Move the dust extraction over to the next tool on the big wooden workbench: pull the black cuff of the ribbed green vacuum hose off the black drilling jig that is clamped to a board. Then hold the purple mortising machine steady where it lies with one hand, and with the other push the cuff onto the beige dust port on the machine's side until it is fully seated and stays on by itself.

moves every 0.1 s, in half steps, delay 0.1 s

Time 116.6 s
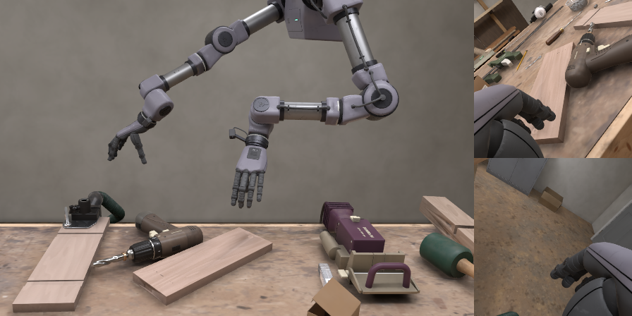C517 R414609593498600499402499519096t515488623i526605624m505606625r484606622l460602603e488510634 L510609521496600497523504597096t515512623i526395624m505394625r484394622l460398603e597540531

hold
R487494506499502506500t500503501i500497501m500496500r500496500l501497501 L485496498499502506500
R468486513497506514500t500507501i499493501m500493500r501493500l501495503 L462490496495506515500
R447476521494508525500t500510501i499490501m500490500r501490500l502493503 L438480492491508522500
R434468527491510531500t500504501i500497500m500499500r500495500l501496502 L425472490488512529500
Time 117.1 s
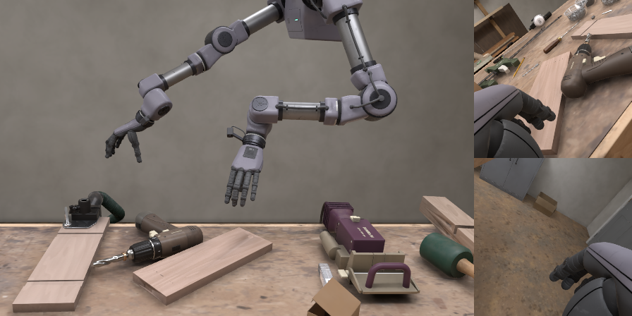C517 R409607594491600497403492522092t515493624i525600626m505601625r484601622l461598605e488510634 L504607520489599495525508597096t515512623i526395624m505394625r484394622l460398603e596541531

R428460531491510534500t500519502i500492501m500495500r500495500l501496502 L416466491487514532500
R429456533489510535500t500501500i500499500m500498500r500499500 L416462494485514533500
R437458528490508532500t500500499i500497500m500495500r500497500e526546515 L424462496486514530500
R449460525492504529500t500496499i500501500m500499500e538562516 L438466499489512524500
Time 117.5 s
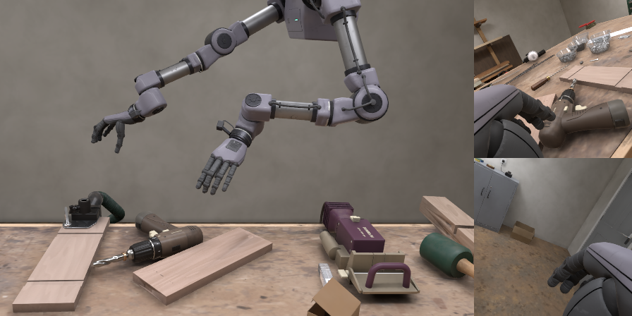C517 R393598601467594491409471530076t515503626i525594626m505596625r485595622l462594607e487511636 L486599518466593488531524592096t515512623i526395624m505394625r484394622l460398603e592544533

R461464524493504526500t501526499i499487501m500492500e522534512 L448468500489512521500
R454454529492502529500t500499500i500501500m500499500 L441464504489512524500
R446444531490502532500t500508500i500497500m500496500 L430454506486516527500
R450438536488500534500t500486499i501506499m500503500 L431448510485518528500
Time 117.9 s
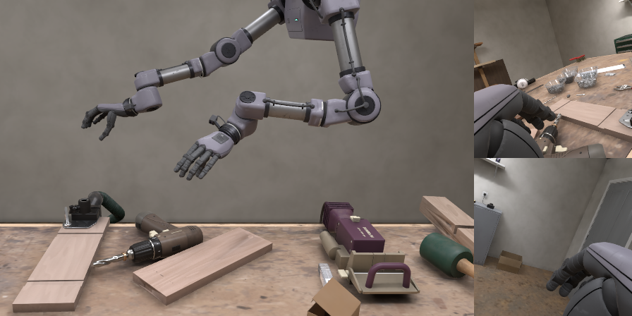C517 R382588606448584487418455534065t515510626i524589627m505592625r485594622l462593608e492519639 L472591518449585484534537586096t515512623i526395624m505394625r484394622l460398603e588546536

R450428534486498535500t500492499m500502500 L432444512485520528500
R458426538486496535500 L435444517485520528500
R460418537487492536500 L433440521485520528500
R473426524488484529500 L438442525484520527500
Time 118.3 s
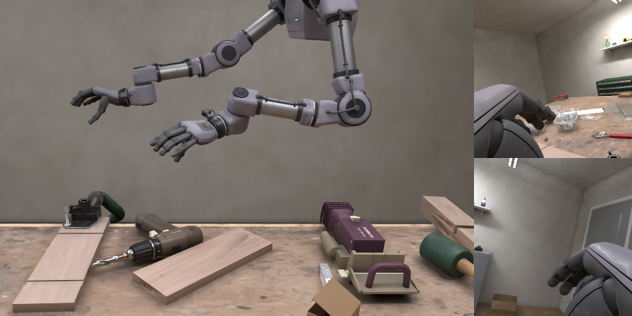C517 R371572614429567477430439537077t515501625i525593626m505593625r485594622l462593608e492521642 L457578521431570484537554576096t515512623i526395624m505394625r484394622l460398603e582548539

R486438504489476521500 L442440527483522525500
R496448490492468514500 L446440531482524523500
R506458480496464509500 L449440535482524523500
R515464479499464506500 L452444540481524522500
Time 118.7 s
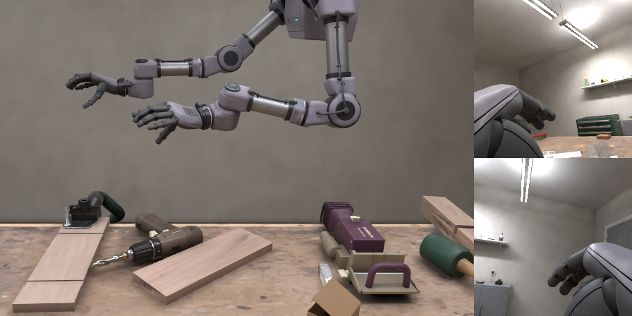C517 R368559613427555459433432528078t515501625i525593626m505594625r485594622l462593608e495525645 L444565528417555489538570561096t515512623i526395624m505394625r484394622l460398603e576550542

R524470478501462502500 L454444543479526520500
R529476482503462498500 L457446544478526518500
R532484494505466492500 L462448548480526517500
R533494515505472482500 L464450551480526517500
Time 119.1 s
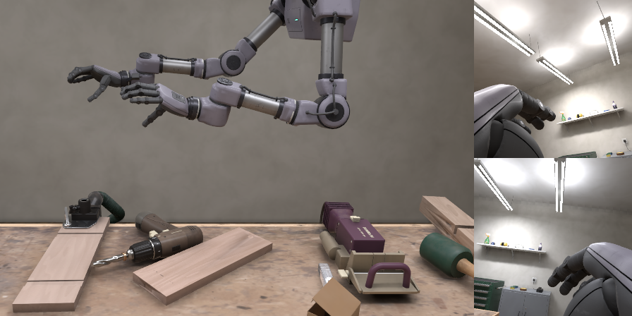C517 R374553608441556442428431508078t515501625i525593626m505594625r485594622l462593608e498529648 L434553537409541498537583542096t515512623i526395624m505394625r484394622l460398603e569552545

R532506532509480473500 L466454552479526516500
R529516546510492468500 L469458555477528512500
R525518551511500465500 L471462556476528510500
R522520554511508465500 L476466555476528508500
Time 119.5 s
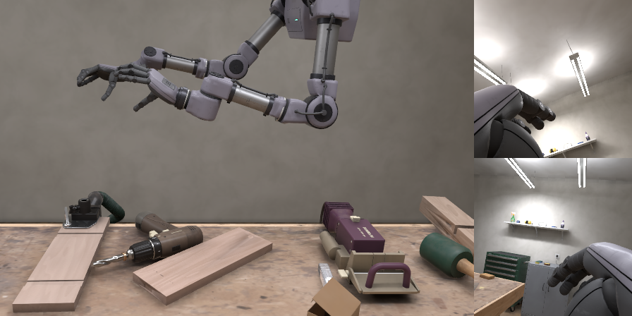C517 R381555616461570440415448495078t515500625i525593626m505594625r485594622l462593608e501533651 L426543550406533510534592520096t515512623i526395624m505394625r484394622l460398603e562552549

R519518557512512466500 L478470556476528508500
R521520556511516469500 L480474558474528504500
R520516554510520470500 L483480556473526503500
R519514557511524472500 L485486555475526502500
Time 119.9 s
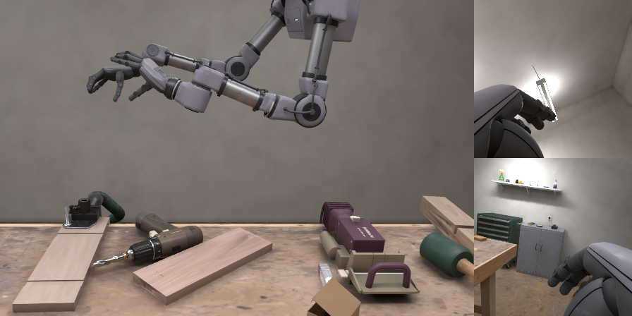C517 R386560628474582449405470501078t515500625i525593626m505594625r485594622l462593608e502535653 L422537562408532523531595496096t515512623i526395624m505394625r484394622l460398603e555552552

R518512555510526475500 L485492552474526500500
R517510553508526476500 L488496548473526498500
R518510555508528476500 L492498548473526495500
R517506553509530480500 L493502542474524493500
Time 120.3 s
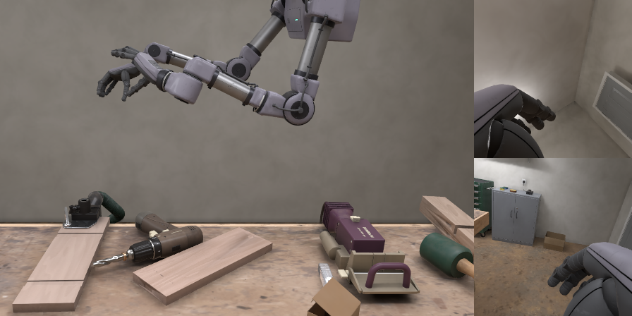C517 R390563641481589459402488518078t515500625i525593626m505594625r485594622l462593608e504536654 L419536574414538534529591471096t515512623i526395624m505394625r484394622l460398603e547552556

R519506552510532482500 L494506539471522492500
R516504544508528483500 L495508534473520491500
R515502535506524487500 L497508525479516492500
R509500522505514492500 L499506513487510494500
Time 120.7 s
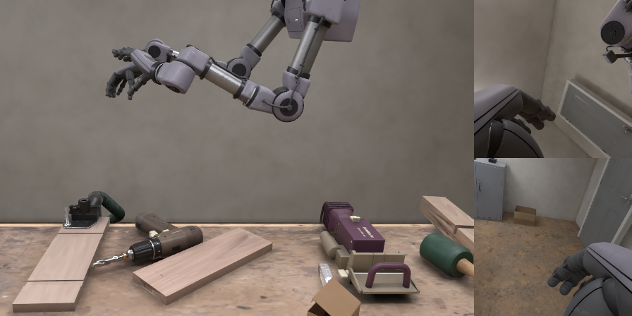C517 R394564651485594468408499539078t515500625i525593626m505594625r485594622l462593608e504536654 L418538582422550538528582449096t515512623i526395624m505394625r484394622l460398603e540550560

R505502508503506498500 L500502504
hold
hold
hold
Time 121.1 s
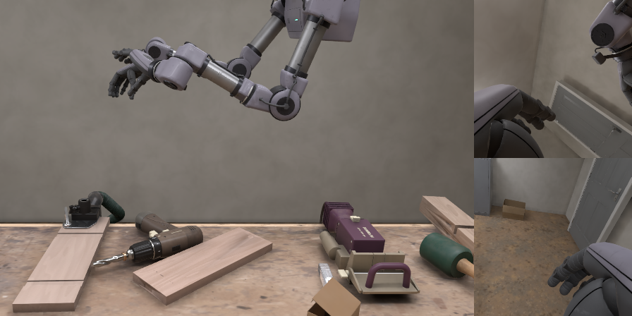C517 R395564654485595471410500543078t515500625i525593626m505594625r485594622l462593608e504536654 L418538583424553538528579445096t515512623i526395624m505394625r484394622l460398603e537549561

B500501504
B500504514
B501508528
B501512542
B501515554
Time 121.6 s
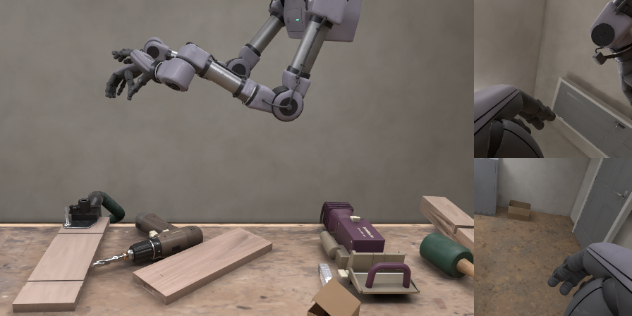C517 R394564645487595470408500539078t515500625i525593626m505594625r485594622l462593608e503536650 L420538575423553535530579447096t515512623i526395624m505394625r484394622l460398603e540549558

B500518563
B500520571
B501521573
B501521574
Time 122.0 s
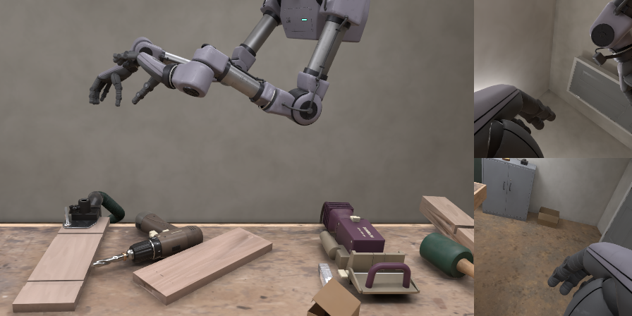C517 R392564605492595468402500522078t515500625i525593626m505594625r485594622l462593608e498536630 L430538541418553520539579453096t515512623i526395624m505394625r484394622l460398603e552549546

B501520572
B500519567
B500517561
R500500500 B501514551
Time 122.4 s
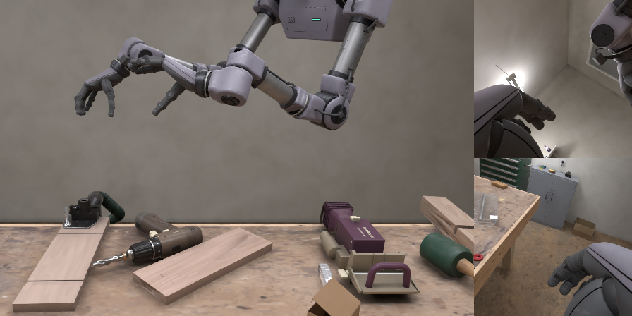C517 R399564559499595468400500501078t515500625i525593626m505594625r485594622l462593608e497536606 L450538505415553502548579462096t515512623i526395624m505394625r484394622l460398603e568549536

B501510538
B500507524
hold
hold
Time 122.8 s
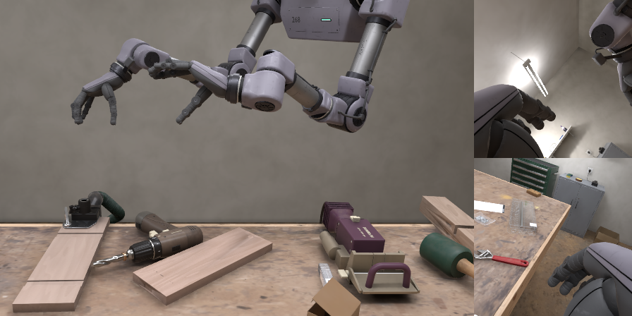C517 R408564534503595468401500489078t515500625i525593626m505594625r485594622l462593608e499536593 L465538487415553492552579468096t515512623i526395624m505394625r484394622l460398603e578549531

hold
hold
hold
hold
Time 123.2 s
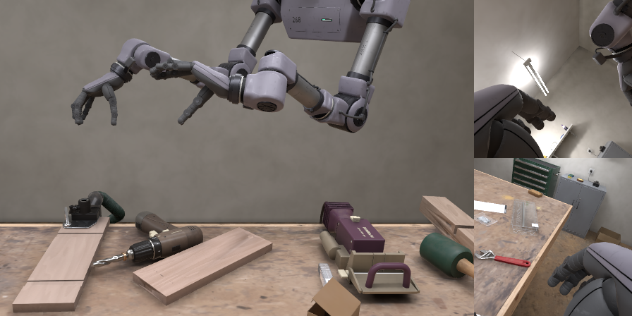C517 R408564534503595468401500489078t515500625i525593626m505594625r485594622l462593608e500536593 L465538487415553492552579468096t515512623i526395624m505394625r484394622l460398603e578549532

hold
R500508500e500508500 L500508500e500508500
R500520500e500520500 L500520500e500520500
R500534500e500534500 L500534500e500534500
R500542500e500542500 L500542500e500540500
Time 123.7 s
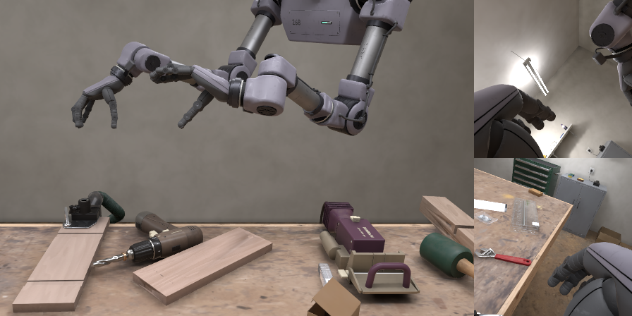C517 R408567534503595468401500489078t515500625i525593626m505594625r485594622l462593608e500538593 L465541487416553492553579468096t515512623i526395624m505394625r484394622l460398603e578551532

R500554500e501546502 L500554500e503544501
R500552500e501544502 L500552500e503544501
R500544500e500542500 L500544500e502542499
R500540500e500542500 L500540500e500542500
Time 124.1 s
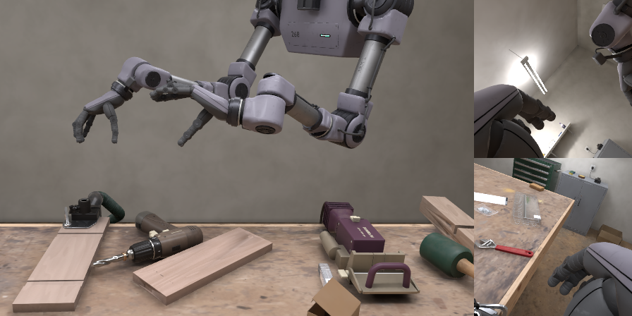C517 R408578534503595468401500489078t515500625i525593626m505594625r485594622l462593608e500547593 L465552487415553492552579468096t515512623i526395624m505394625r484394622l460398603e578560532

R500540500e500542500 L500540500e500542500
R500542500e500542500 L500542500e500542500
R500540500e500542500 L500542500e500542500
R500540500e500542500 L500542500e500542500
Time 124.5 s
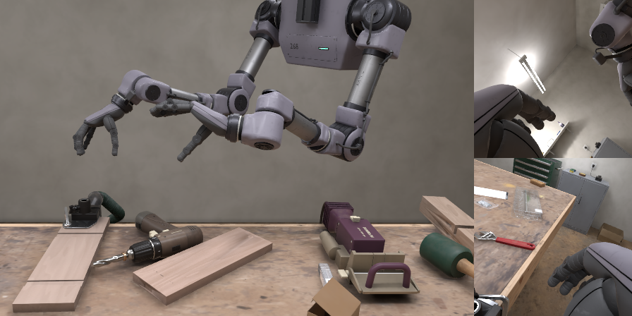C517 R408587534503595468401500489078t515500625i525593626m505594625r485594622l462593608e500556593 L465561487415553492552579468096t515512623i526395624m505394625r484394622l460398603e578570532

R500542500e500542500 L500542500e500542500
R500542500e500542500 L500542500e500542500
R500538500e500540500 L500536500e500540500
R500528500e499538498 L500528500e497540499
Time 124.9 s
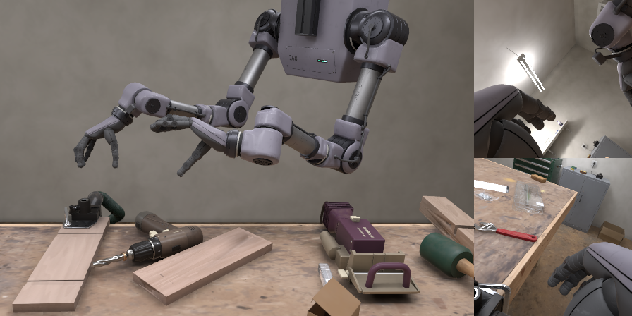C517 R408596534503595468401500489078t515500625i525593626m505594625r485594622l462593608e500565593 L465570487415553492552579468096t515512623i526395624m505394625r484394622l460398603e578579532

R500514500e499526498 L500516500e496526500
hold
hold
L500500500
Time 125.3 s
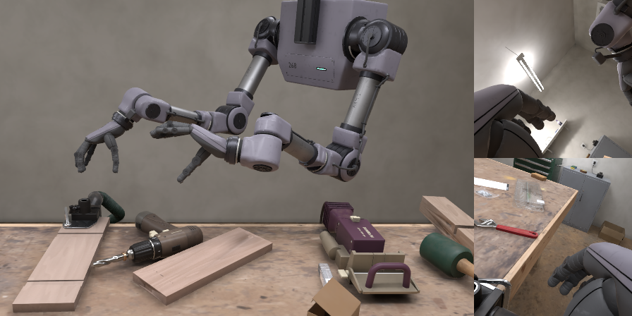C517 R408598534503595467401499489078t515500625i525593626m505594625r485594622l462593608e500571593 L465573487415553492552579468096t515512623i526395624m505394625r484394622l460398603e578584532

hold
R500502500t500499500i500502500
R496516498t500502500i500498500m500496500r500496500l501497501
R490540492500502500500t500504500m500495500r500495500l501496502
R488564484m500495500r500495500
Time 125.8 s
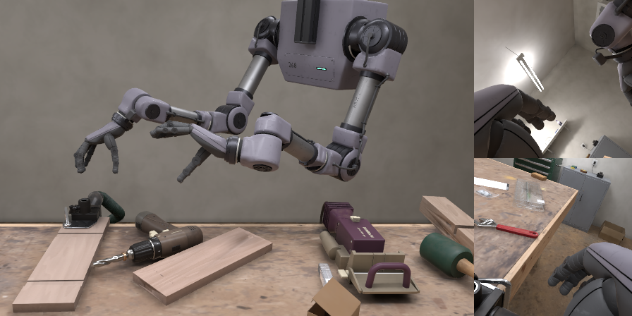C517 R408600534503595468401500489078t515500625i525594626m505593625r485593622l462592608e499571593 L465573487415553492552579468096t515512623i526395624m505394625r484394622l460398603e578584532

R489578479500502500500t500504500i500497500m500495500r500495500l501496501
R492578479t500504500m500495500r500495500l501496500
R497560483i500497500m500495500r500495500l501497500
R499540487t500504500i500497500m500495500r500495500l500500499
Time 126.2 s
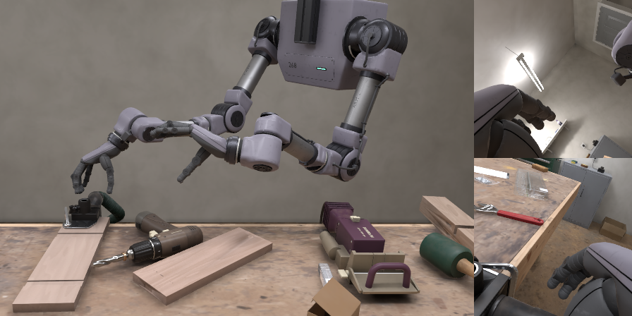C517 R405615530503595468401500490067t515505625i524589626m505586625r486586622l464584611e497569592 L465573487415553492553579468096t515512623i526395624m505394625r484394622l460398603e578584532

R499526491m500495500r500495500l500502498
R500514496t500504500i500497500m500495500r500495500
Rt500504500i500497500m500495500r500495500
Rt500504500i500497500m500495500r500495500l500498499
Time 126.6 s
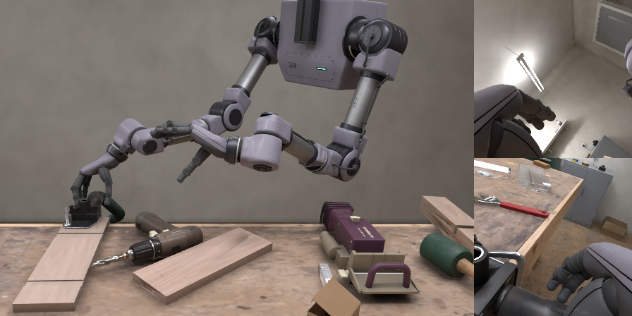C517 R405621528503595468401500490059t515509625i524586626m505580625r486580622l465582610e496567591 L465573487415553492552579468096t515512623i526395624m505394625r484394622l460398603e578584532

Rt500504500i500497500m500495500r500495500l501495500
Rt500504500i500496500m500495500r500495500l501494500
Rt500504500m500495500r500495500l501494500
Rt500504500i500496500m500499500r500499500l501494500
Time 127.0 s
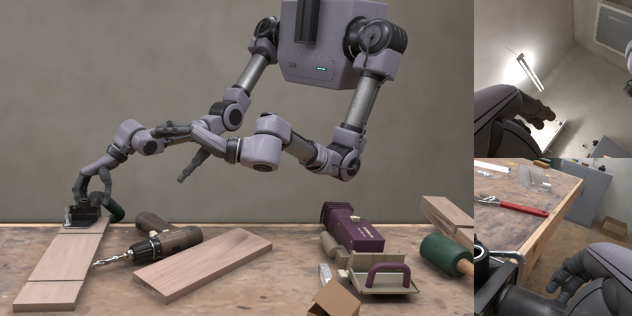C517 R405621528503595468401500490049t515514625i524582626m505574626r487574622l465578609e496567591 L465573487415553492552579468096t515512623i526395624m505394625r484394622l460398603e578584532

Rt500504500i500495500l501494500
Rt500505500i500495500r500501500l501495500
Rt500505500i499494500l501495500
Rt500505500i499494500l501495500
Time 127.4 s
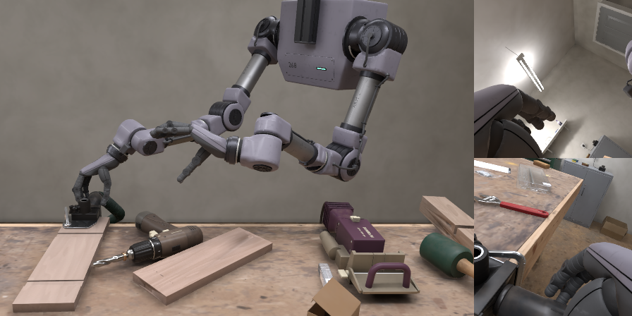C517 R405621528503595468401500490042t515519625i523577626m505574626r487574622l467571609e496567591 L465573487415553492552579468096t515512623i526395624m505394625r484394622l460398603e578584532

Rt499500500i499493500
Ri499493500l501495500
Rt500503499i500497499m500498499r500499500l500499500
Rt502529492i499485496m500492498r500496499l500499500
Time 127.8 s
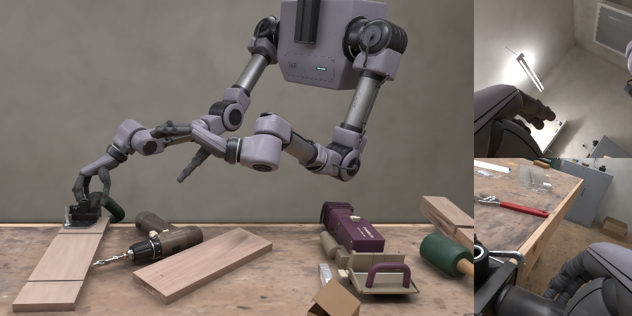C517 R405621528503595468401500490037t515520625i523571626m505574626r487574622l467570610e496568591 L465573487415553492552579468096t515512623i526395624m505394625r484394622l460398603e578584532

R499502506t505549478i498474490m500486495r501493498l500497499
R493504516503502501500t508557467i497467486m500482494r501491498
R490504525
R484500531504502502500t508556466i497467486m500482494
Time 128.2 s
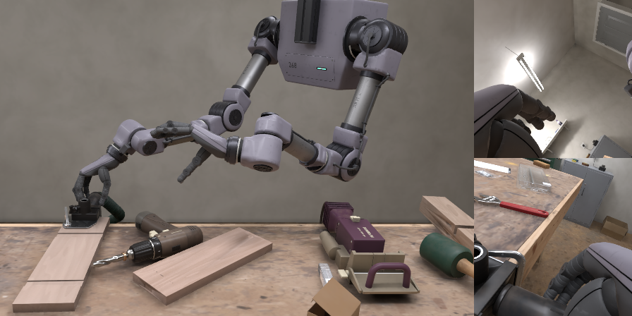C517 R405621528503594467401500490032t515524624i522569625m505572625r487572622l467570609e496568591 L465573486416553492553579468096t515512623i526395624m505394625r484394622l460398603e578584532

R489504531506506501500t508557465i497466485m500481493l500497500
R496510528507512500500t508558464i497465485m500480493r501491498l500497500
R498512530507508500500m500479493
R490510532506498501500
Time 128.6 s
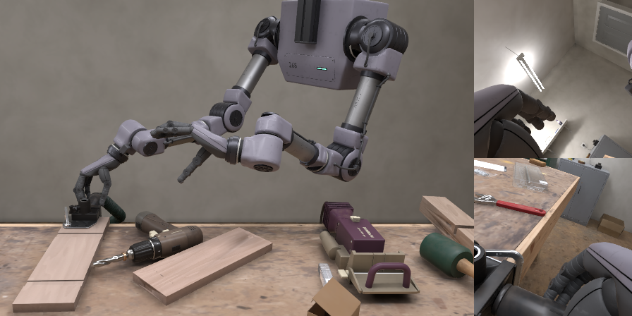C517 R405622529503594467400500493032t515524624i522569625m505572626r487572622l467570609e496568591 L465572486416553492553579468096t515512623i526395624m505394625r484394622l460398603e578584531

R482506535507492503500
R476498537508492505500t508560463i497464484m500479492r501491497l500497500
R476496534505498504500r501491497l500497500
R484498531505508504500
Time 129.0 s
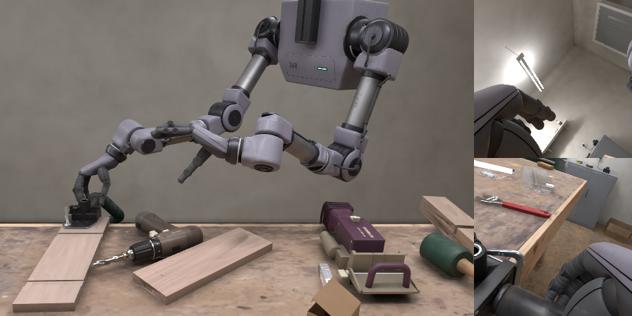C517 R404621529504594467401499486031t517523625i522568626m505570626r487570622l468567609e495568592 L466573486416553492553579468096t515512623i526395624m505394625r484394622l460398603e578584532

R495504529506514501500t508561462i497465484m500479492l500497500
R502512529507516500500
R499512529507508500500
R492512533507498500500
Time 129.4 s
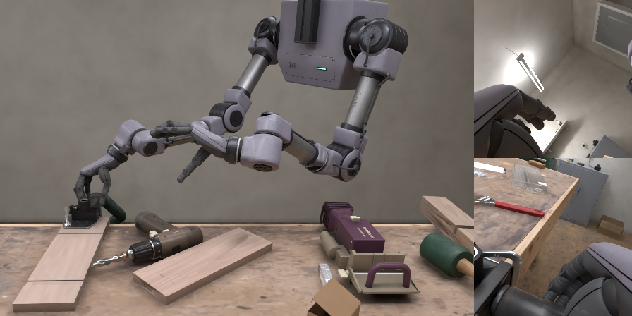C517 R405621529501594467400499493031t516522625i522567626m505570626r487571622l468568609e496569592 L465572486415553492552579468096t515512623i526395624m505394625r484394622l460398603e578584532

R485506536507494500500
R476498537507492503500t508562462i497465484m500479491l500496499
R479496534505498504500
R486498530504508502500
